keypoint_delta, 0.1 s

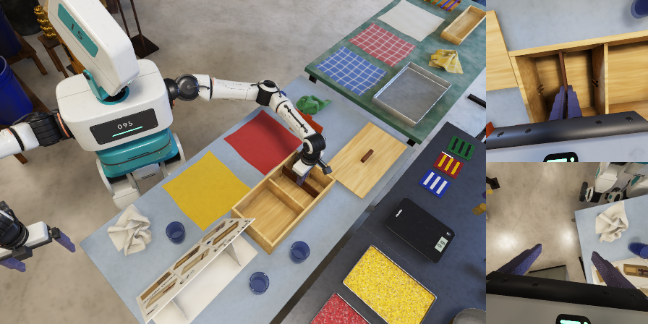R -544 967 276, 0 100 0, 91 0 42, 128. L 276 1133 641, 0 100 0, -70 0 -72, 5. Base. Camera 1211, 3 84 54, 100 -4 0

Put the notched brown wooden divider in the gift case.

L500504500504500504496500496 B500500500
